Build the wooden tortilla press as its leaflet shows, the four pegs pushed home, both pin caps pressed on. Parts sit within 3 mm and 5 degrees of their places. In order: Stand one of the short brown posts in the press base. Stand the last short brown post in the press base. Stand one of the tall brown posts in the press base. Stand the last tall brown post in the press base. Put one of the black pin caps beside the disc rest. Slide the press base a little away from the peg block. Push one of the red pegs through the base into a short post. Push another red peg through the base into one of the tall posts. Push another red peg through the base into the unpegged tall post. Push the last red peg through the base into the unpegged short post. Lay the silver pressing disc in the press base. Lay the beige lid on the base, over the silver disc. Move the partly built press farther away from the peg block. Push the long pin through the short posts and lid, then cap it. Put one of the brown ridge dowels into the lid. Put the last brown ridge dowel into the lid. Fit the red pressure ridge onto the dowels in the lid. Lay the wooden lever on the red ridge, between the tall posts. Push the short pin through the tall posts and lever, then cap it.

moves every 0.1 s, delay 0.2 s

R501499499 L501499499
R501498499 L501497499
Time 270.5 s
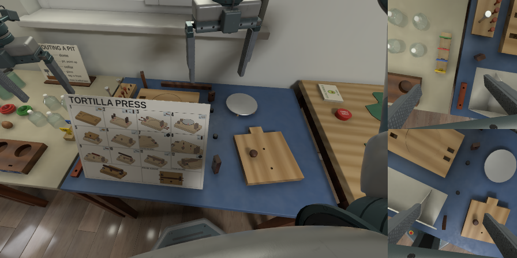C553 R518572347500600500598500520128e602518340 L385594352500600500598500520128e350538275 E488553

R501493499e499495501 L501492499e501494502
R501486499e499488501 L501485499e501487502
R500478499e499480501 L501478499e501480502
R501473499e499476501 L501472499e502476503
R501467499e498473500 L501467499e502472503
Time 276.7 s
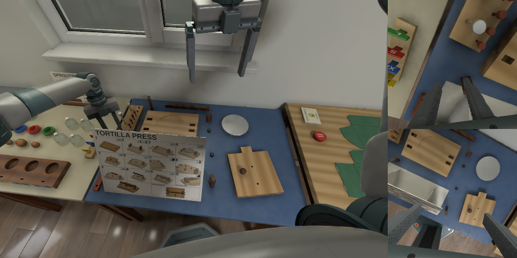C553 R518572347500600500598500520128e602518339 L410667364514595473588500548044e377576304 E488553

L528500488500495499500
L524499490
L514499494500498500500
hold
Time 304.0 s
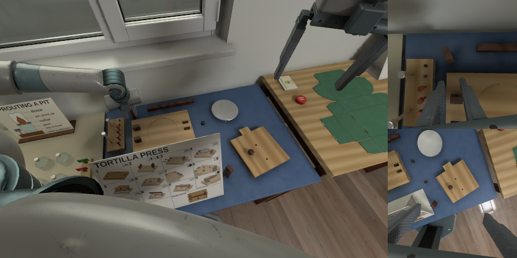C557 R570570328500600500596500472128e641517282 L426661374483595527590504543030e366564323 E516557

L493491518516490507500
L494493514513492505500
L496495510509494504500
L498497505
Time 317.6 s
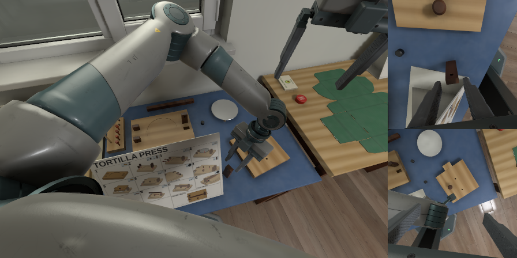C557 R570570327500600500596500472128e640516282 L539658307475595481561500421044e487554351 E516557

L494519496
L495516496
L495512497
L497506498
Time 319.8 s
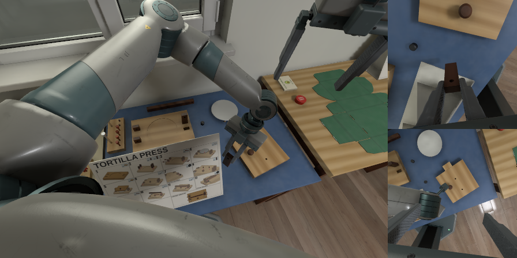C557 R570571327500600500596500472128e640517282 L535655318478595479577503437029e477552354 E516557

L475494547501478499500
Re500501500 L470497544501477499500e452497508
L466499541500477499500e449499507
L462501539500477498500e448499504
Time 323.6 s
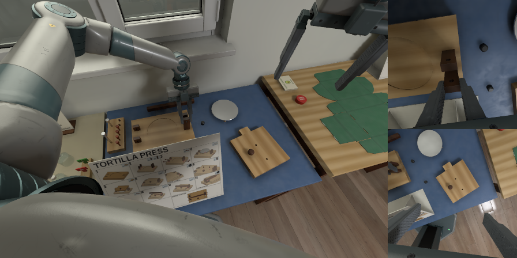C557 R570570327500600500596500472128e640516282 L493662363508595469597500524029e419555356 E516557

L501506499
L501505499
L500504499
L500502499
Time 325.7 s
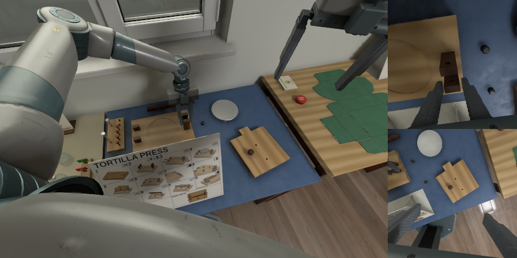C557 R570570327500600500596500472128e640516282 L494665363508595469597500524038e420557356 E516557

L501472504503499502500
L506472506507498504500
L510477507511497506500
L516486508514496508500
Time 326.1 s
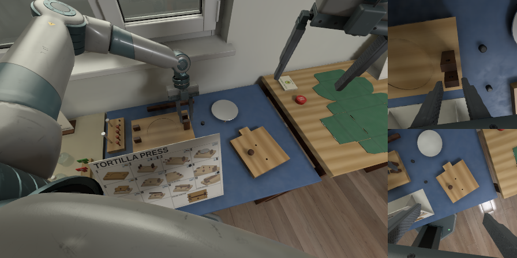C557 R570571327500600500596500472128e640516282 L494658364507596471597500525038e420550356 E516557

L520494509517495509493
L522501509519494509500
L523506509519494509500e547493505
L523510509520494509500e546503504
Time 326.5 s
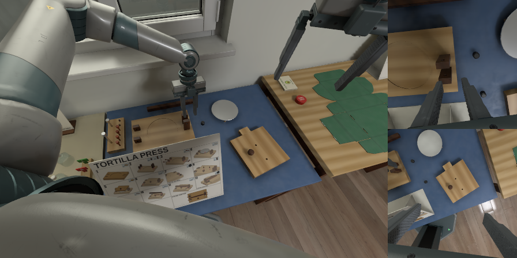C557 R570571327500600500596500472128e640516282 L499653367499599489595505530031e431542358 E516557

L522513508520494509500e548512503
L521516507520494508500e549517501
L521519506520494508500e547527500
Re500499501 L519523505521494507500e546534498
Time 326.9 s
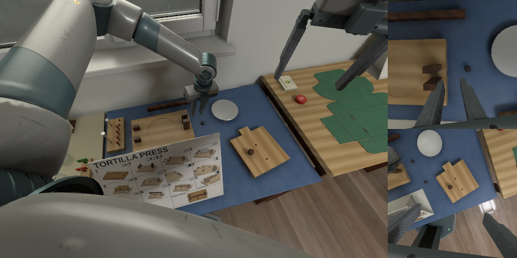C557 R570570327500600500596500472128e640516282 L507657371487598512592507539031e447544359 E516557

L517526503521494507500e542545495
L513530501520494506500e534556492
Re500505502 L509529500519494505500e525560490
L504524499515495504500e518551490
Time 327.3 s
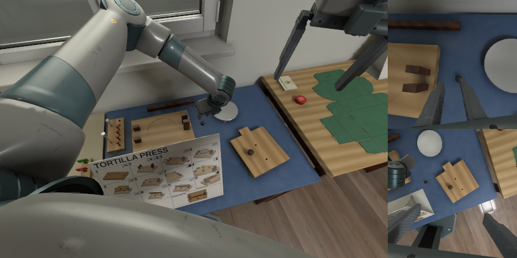C557 R570571327500600500596500472128e640516282 L514666373477591534588505547031e462559357 E516557

L501518498511497503500e513539491
L500510499
hold
L499500499501500500500
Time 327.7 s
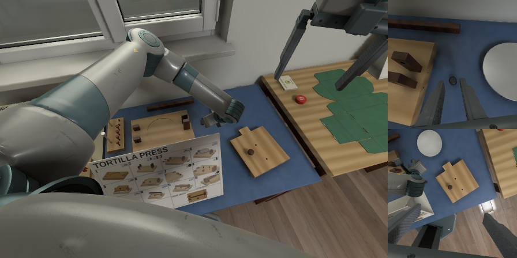C557 R570570327500600500596500472128e640516282 L516674372470583548585501553031e467573354 E516557

hold
L499499499
hold
hold
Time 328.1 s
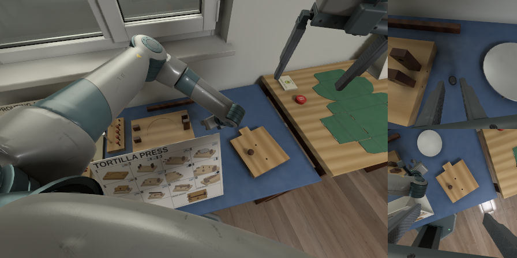C557 R570571327500600500596500472128e640517282 L516675372470582549585500553031e467573354 E516557

hold
L498499500
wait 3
L498502501
L497505502
L495510505
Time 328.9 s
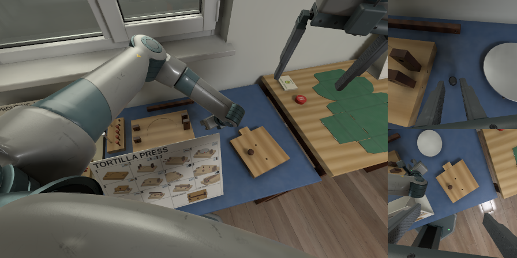C557 R570571327500600500596500472128e640517282 L516675373470582549585500553031e467573354 E516557

L494513508
L493516510
L493516510e493516497
L493514508e491518497
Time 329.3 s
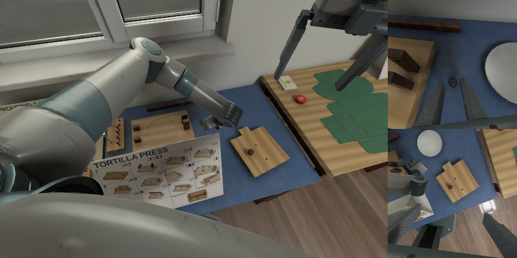C557 R570571327500600500596500472128e640517282 L515679375469582548585500553031e466576354 E516557

L495510505e491517497
L497505504
hold
L499500500
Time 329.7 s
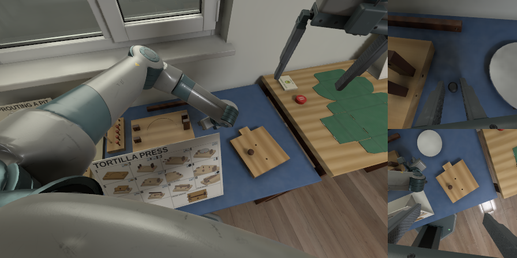C557 R570570327500600500596500472128e640516282 L513683378469582548585500553031e463581353 E516557

hold
L499499499500500500469
hold
hold
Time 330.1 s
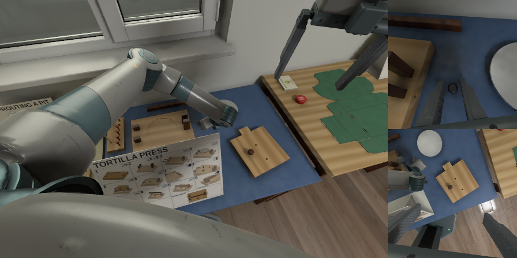C557 R570570327500600500596500472128e640516282 L513684378470582549585500553026e463582353 E516557

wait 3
L499496499
L500492500
L501487502500501500500
L502483506500503500500
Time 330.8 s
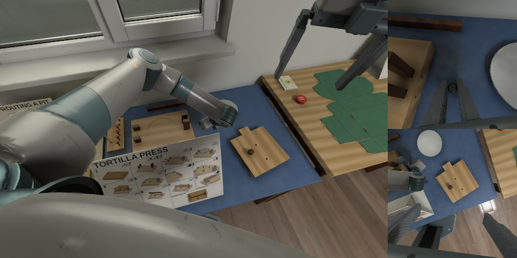C557 R570570327500600500596500472128e640517282 L513683378470582549585500553019e462581353 E516557

L506481514500507499500
L510481525499511499500
L515484536499515499500e498481505
L519487545498518499500
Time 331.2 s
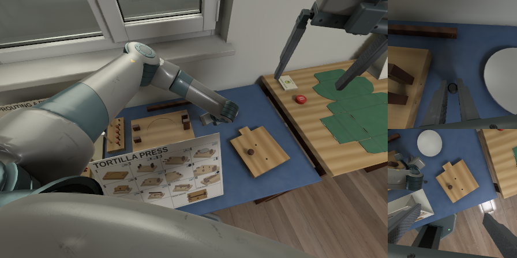C557 R570570327500600500596500472128e640517282 L515677383474582550589500547019e461576355 E516557

L521491549499520499500
L522494550499521499500e500493501
L522496550500522499500e502495500
L522497550500522499500e506498500
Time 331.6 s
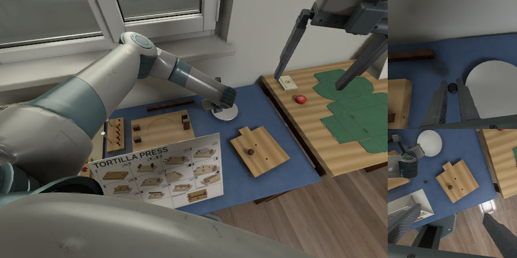C557 R570570327500600500596500472128e640517282 L522674400486584553597501525019e460572356 E516557

L522500548501522499500e505503498
L521502546502522499500e506508497
L518505542503521499500e508512496
L515508536503519499500e509515495
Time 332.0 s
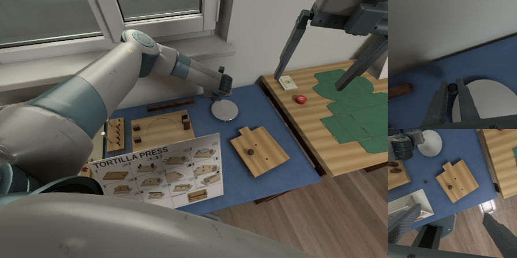C557 R570571327500600500596500472128e640517282 L530674417500584555600500499019e462571355 E516557

L510509526502515498500e507514496
L507507517502510499500
L503504508501506499500
hold
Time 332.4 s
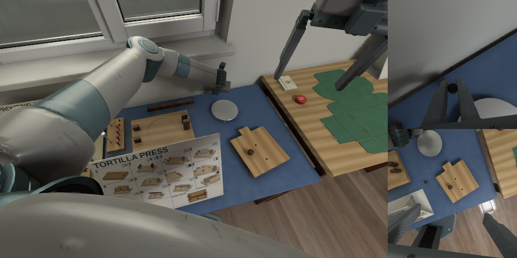C558 R570571327500600500596500472128e640517282 L535677428512582556598500479019e465575354 E516557

hold
hold
hold
hold
L499499498
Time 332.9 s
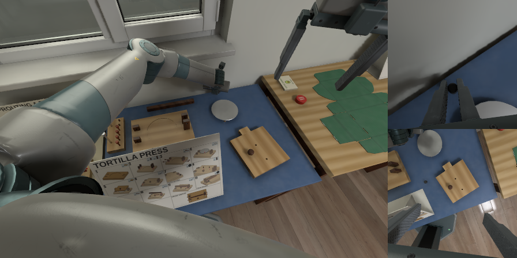C557 R570570327500600500596500472128e640517282 L535678429514582556597499477019e465576354 E516557

hold
L499499498
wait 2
L499500498
hold
L499501499
L499502499
L499504499
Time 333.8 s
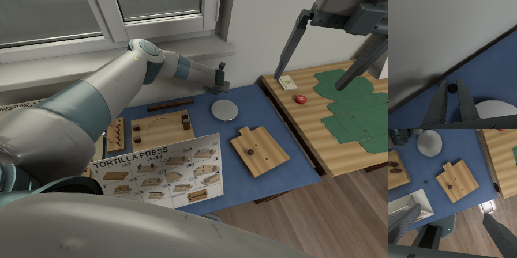C557 R570570327500600500596500472128e640517282 L535678429514582556597499477019e465576354 E516557

L499505499501499500500
L499505499
L498505498
L498505499500500501500
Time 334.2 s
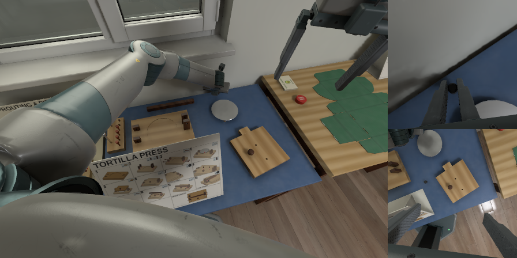C557 R570570327500600500596500472128e640517282 L536680429514582556597499477019e466578353 E516557

L499504499
L499504499
L499504499
L499505498
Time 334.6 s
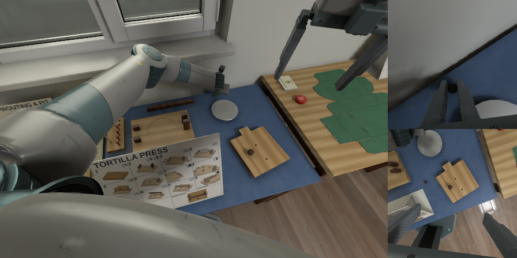C557 R570570327500600500596500472128e640517282 L535682429513582556597500478019e467579353 E516557

L499505498
L499504498
L499502499
L499502499
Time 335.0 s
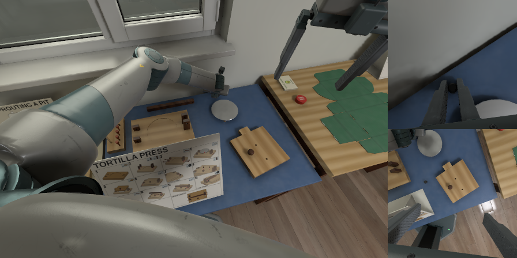C557 R570570327500600500596500472128e640517282 L535684429513582556597500478019e467581352 E516557

hold
L499499499
hold
hold
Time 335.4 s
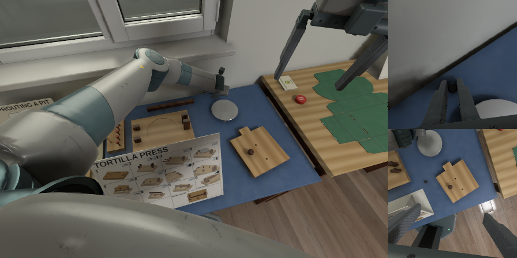C557 R570570327500600500596500472128e640517282 L535684429513582556597500478019e467581352 E516557

hold
hold
hold
L499499499500500500512
hold
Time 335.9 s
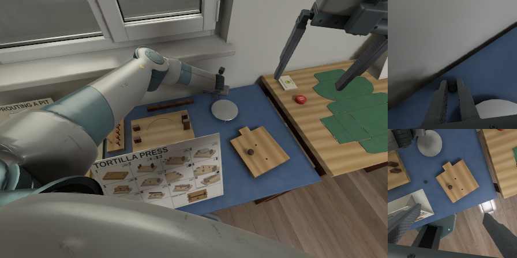C557 R570570327500600500596500472128e640517282 L535684429513582556597500478019e467581352 E516557

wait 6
L498498499
hold
hold
hold
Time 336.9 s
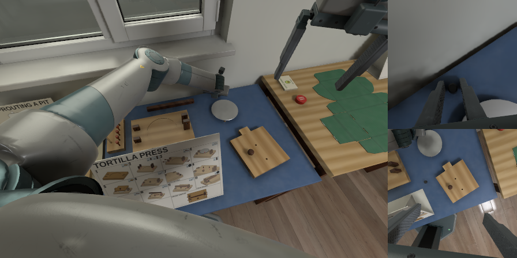C557 R570570327500600500596500472128e640517282 L535684429513582556597500478031e467581352 E516557

L498494496
L497489492
L495480485500501500500
R498500499500500500495 L491475478499502501500
R494504502500502500500 L483469472497504504500
